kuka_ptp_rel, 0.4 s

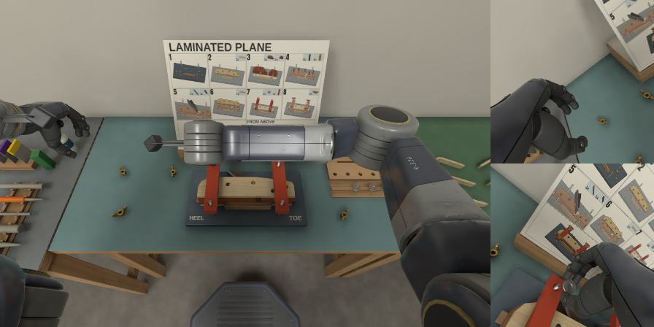R joints 0 71 -89 92 34 -91 90, 457 85 147, 0 0 -100, 100 0 0, 17, tips 15 30 124, 24 61 125, 6 62 125, -10 43 56, -22 42 51. L joints 89 63 -68 113 63 -83 12, 430 378 242, 0 0 -100, -100 1 0, 43, tips 15 -18 125, 24 -75 126, 6 -76 125, -10 -40 66, -21 -39 59. Torso joints 679. Base. Head 0 57. Camera 103 2 667, 54 0 -84, 0 -100 0

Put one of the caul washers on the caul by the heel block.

R: PTP_REL {A1 -1.36, A2 -1.23, A3 -0.62, A4 -2.40, A5 -1.24, A6 1.52, A7 0.27}
R: GRIP(1.6)
R: SET_thumb({thumb_x 0.3, thumb_y -2.1, thumb_z 0.5})
R: SET_index({index_x 0.0, index_y 1.4, index_z 0.7})
R: SET_middle({middle_x -0.6, middle_y 1.5, middle_z 0.9})
L: GRIP(42.7)
